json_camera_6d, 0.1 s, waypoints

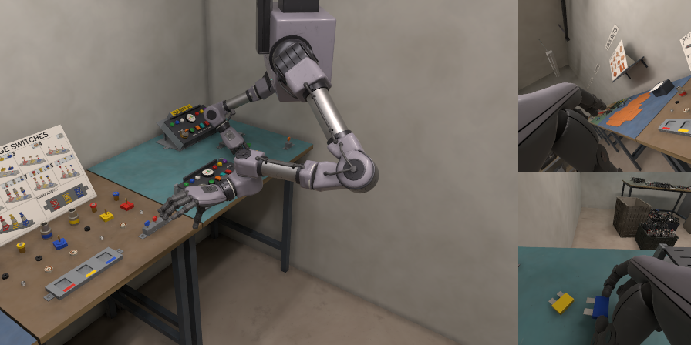R -67 -93 2102, 33 61 72, 54 50 -68, 14, tips 16 26 108, 23 65 109, 5 45 63, -12 43 56, -28 40 51. L -220 128 1302, -58 80 13, 68 40 62, 96, tips 15 12 123, 26 -105 124, 5 -106 125, -16 -106 122, -40 -102 103. Base. Camera 981, 1 -87 -49
{"right": {"position": [-0.067, -0.093, 2.102], "rotation": [0.776, -0.610, 0.161, 0.535, 0.502, -0.680], "gripper": 0.014, "thumb": [0.016, 0.026, 0.108], "index": [0.023, 0.065, 0.109], "middle": [0.005, 0.045, 0.063], "ring": [-0.012, 0.043, 0.056], "little": [-0.028, 0.040, 0.051]}, "left": {"position": [-0.220, 0.128, 1.302], "rotation": [-0.446, -0.446, 0.776, 0.679, 0.397, 0.618], "gripper": 0.096, "thumb": [0.015, 0.012, 0.123], "index": [0.026, -0.105, 0.124], "middle": [0.005, -0.106, 0.125], "ring": [-0.016, -0.106, 0.122], "little": [-0.040, -0.102, 0.103]}, "base": [0.000, 0.000, 0.000]}

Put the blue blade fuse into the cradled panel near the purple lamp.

{"right": {"position": [-0.067, -0.091, 2.100], "rotation": [0.773, -0.612, 0.167, 0.542, 0.500, -0.675], "gripper": 0.000, "thumb": [0.016, 0.030, 0.106], "index": [0.023, 0.061, 0.107], "middle": [0.005, 0.045, 0.063], "ring": [-0.012, 0.042, 0.056], "little": [-0.027, 0.040, 0.051]}, "left": {"position": [-0.221, 0.128, 1.300], "rotation": [-0.445, -0.446, 0.777, 0.679, 0.397, 0.617], "gripper": 0.096, "thumb": [0.015, 0.012, 0.123], "index": [0.026, -0.105, 0.124], "middle": [0.005, -0.106, 0.125], "ring": [-0.016, -0.106, 0.122], "little": [-0.040, -0.102, 0.103]}, "base": [0.047, 0.063, -0.194]}
